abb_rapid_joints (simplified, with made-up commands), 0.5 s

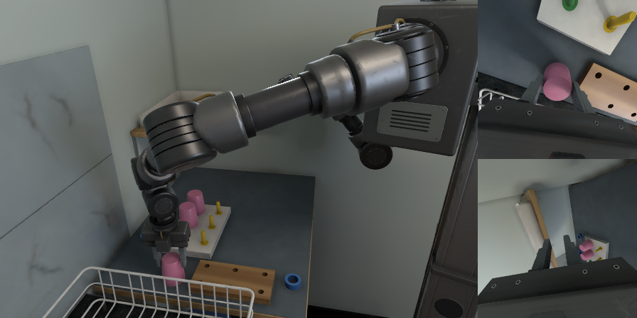R joints 9 -7 -17 137 40 -87 46, 522 -156 1172, 82 27 -50, -47 -15 -87, 25. L joints 74 44 -113 76 -50 -2 61, 526 395 898, 4 -6 -100, -88 -47 0, 54. Torso joints 930. Base. Camera -3 888 1531, 48 -76 -44, -86 -52 -3
T_ROB_R: MoveAbsJ [9.0,-6.9,-17.2,137.3,40.3,-87.0,46.5], v10, fine, tool0;
T_ROB_R: g_MoveTo 25.1;
T_ROB_L: MoveAbsJ [73.8,43.5,-113.1,76.1,-50.3,-1.9,61.5], v10, fine, tool0;
T_ROB_L: g_MoveTo 53.6;
Set_torso [929.8];
Set_base [0.0,0.0,0.0];

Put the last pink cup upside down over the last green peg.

T_ROB_L: MoveAbsJ [73.7,43.5,-113.1,75.9,-50.3,-1.8,61.4], v10, fine, tool0;
T_ROB_L: g_MoveTo 47.2;
Set_base [0.1,0.0,0.0];
